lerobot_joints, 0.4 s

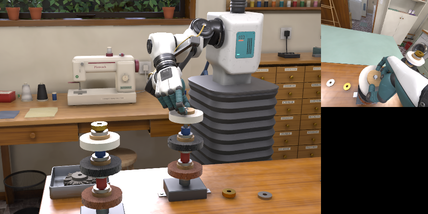R joints 42 43 89 43 -86 36, 581 -469 241, 20 36 -91, 88 -48 0, 26, tips 18 19 107, 17 75 108, 6 45 63, -10 43 56, -22 42 51. Torso joints 358. Base. Camera 1610 -899 551, -92 31 -25, 32 95 0
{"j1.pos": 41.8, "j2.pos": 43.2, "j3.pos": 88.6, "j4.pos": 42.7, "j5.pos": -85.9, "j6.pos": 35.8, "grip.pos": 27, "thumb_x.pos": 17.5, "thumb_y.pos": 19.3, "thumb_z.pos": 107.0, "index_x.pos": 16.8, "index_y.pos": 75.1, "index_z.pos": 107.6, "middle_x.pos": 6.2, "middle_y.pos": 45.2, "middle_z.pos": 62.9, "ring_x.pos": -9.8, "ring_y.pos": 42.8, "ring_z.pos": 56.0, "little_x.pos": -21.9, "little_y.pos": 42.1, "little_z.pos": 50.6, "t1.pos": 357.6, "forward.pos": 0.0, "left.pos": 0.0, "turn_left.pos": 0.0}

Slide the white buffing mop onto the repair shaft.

{"j1.pos": 39.8, "j2.pos": 43.1, "j3.pos": 88.8, "j4.pos": 42.7, "j5.pos": -84.1, "j6.pos": 36.0, "grip.pos": 11, "thumb_x.pos": 18.2, "thumb_y.pos": 34.1, "thumb_z.pos": 102.0, "index_x.pos": 19.2, "index_y.pos": 59.1, "index_z.pos": 101.6, "middle_x.pos": 6.2, "middle_y.pos": 44.5, "middle_z.pos": 62.6, "ring_x.pos": -10.0, "ring_y.pos": 42.6, "ring_z.pos": 55.9, "little_x.pos": -21.4, "little_y.pos": 41.7, "little_z.pos": 50.9, "t1.pos": 357.6, "forward.pos": 0.1, "left.pos": -0.1, "turn_left.pos": 0.0}
